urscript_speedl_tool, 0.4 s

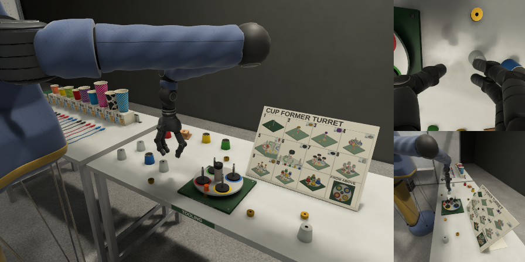R -124 596 1121, 0 100 -1, -85 0 52, 46, tips 0 -35 176, 15 33 178, -15 33 178. Base. Camera 710, -1 40 91, 100 2 0

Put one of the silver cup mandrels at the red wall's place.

speedl(in_tool([-0.014, 0.087, 0.035, 0.00, 0.00, 0.00]), a=5)
rq_move(178)
set_thumb([0.000, 0.000, 0.000])
set_index([0.000, 0.000, 0.000])
set_middle([0.000, 0.000, 0.000])
set_base([0.000, 0.000, 0.000])
